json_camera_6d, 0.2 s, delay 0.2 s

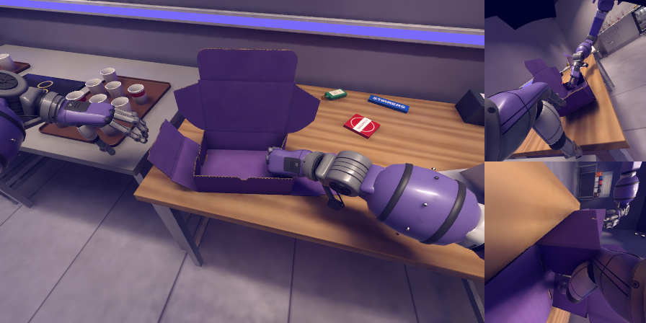R 103 -7 598, 2 -23 97, -100 0 2, 0, tips 17 37 122, 20 50 125, 5 47 125, -12 45 120. L -288 -43 519, 37 57 74, -92 33 21, 83, tips 15 2 124, 21 -95 127, 4 -96 125, -12 -97 121. Base. Head 0 49. Camera 475, 0 -65 -76
{"right": {"position": [0.103, -0.007, 0.598], "rotation": [0.006, 0.973, 0.232, -1.000, 0.002, 0.017], "gripper": 0.000, "thumb": [0.017, 0.037, 0.122], "index": [0.020, 0.050, 0.125], "middle": [0.005, 0.047, 0.125], "ring": [-0.012, 0.045, 0.120]}, "left": {"position": [-0.288, -0.043, 0.519], "rotation": [0.128, 0.754, -0.644, -0.919, 0.335, 0.209], "gripper": 0.083, "thumb": [0.015, 0.002, 0.124], "index": [0.021, -0.095, 0.127], "middle": [0.004, -0.096, 0.125], "ring": [-0.012, -0.097, 0.121]}, "base": [0.000, 0.000, 0.000], "head": [0.001, 0.860]}

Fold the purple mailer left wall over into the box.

{"right": {"position": [0.105, 0.001, 0.610], "rotation": [0.000, 0.954, 0.299, -1.000, -0.003, 0.009], "gripper": 0.000, "thumb": [0.019, 0.064, 0.109], "index": [0.019, 0.033, 0.116], "middle": [0.005, 0.038, 0.119], "ring": [-0.011, 0.043, 0.119]}, "left": {"position": [-0.260, -0.030, 0.542], "rotation": [0.008, 0.755, -0.656, -0.870, 0.328, 0.367], "gripper": 0.070, "thumb": [0.015, -0.007, 0.124], "index": [0.021, -0.103, 0.125], "middle": [0.004, -0.088, 0.125], "ring": [-0.012, -0.090, 0.121]}, "base": [0.000, 0.000, 0.000], "head": [0.003, 0.860]}
